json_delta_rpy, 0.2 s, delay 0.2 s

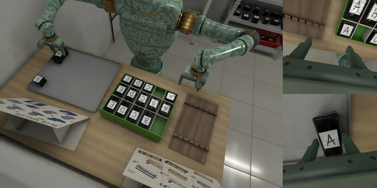R 413 -502 54, 0 0 -100, 10 -99 0, 59. L 415 360 180, 0 1 -100, 0 -100 -1, 89. Base. Camera 937 265 880, -47 -15 -87, -37 93 4

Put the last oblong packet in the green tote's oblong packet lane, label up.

{"right": {"position": {"x": 0.3, "y": 0.0, "z": -0.1}, "grip": 0.48}}
